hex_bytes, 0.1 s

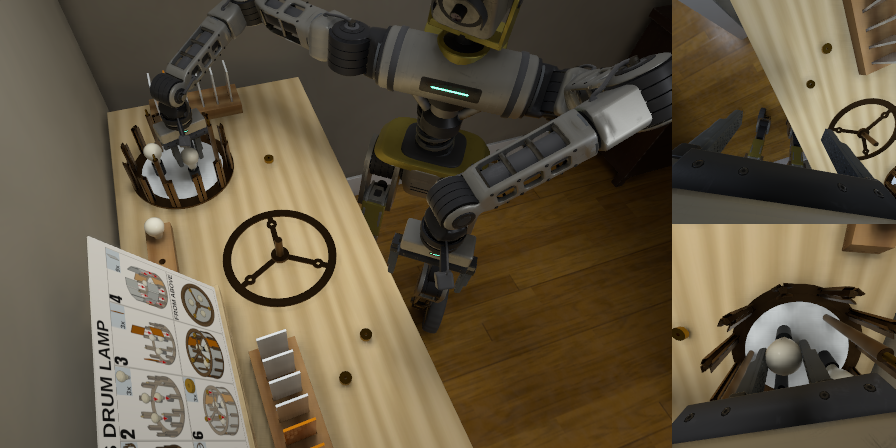R -340 877 825, 0 100 0, -82 0 -58, 43. L 185 722 408, 0 100 0, -95 0 31, 110. Base. Camera 969, 3 81 58, 100 -4 0

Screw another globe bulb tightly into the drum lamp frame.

8008008008007FEA6FB3C800800800800800800000800800800
